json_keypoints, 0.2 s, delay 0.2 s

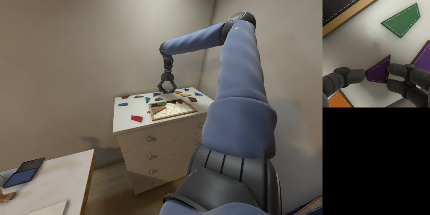R 639 -812 36, 2 1 -100, 93 37 2, 38, tips 0 -31 159, 15 29 160, -15 29 160. Base. Head -51 32. Camera 111 -79 433, 53 -66 -53, -78 -63 0
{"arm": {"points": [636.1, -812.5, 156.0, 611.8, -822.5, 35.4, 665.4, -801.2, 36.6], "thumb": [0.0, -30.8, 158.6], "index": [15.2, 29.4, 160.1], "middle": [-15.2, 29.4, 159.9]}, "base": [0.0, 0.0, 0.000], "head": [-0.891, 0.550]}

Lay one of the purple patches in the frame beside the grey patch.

{"arm": {"points": [589.5, -709.3, 162.4, 581.6, -726.9, 42.1, 599.9, -688.2, 42.8], "thumb": [0.0, -26.5, 156.3], "index": [15.2, 25.4, 158.9], "middle": [-15.2, 25.5, 158.7]}, "base": [0.0, -0.1, 0.000]}
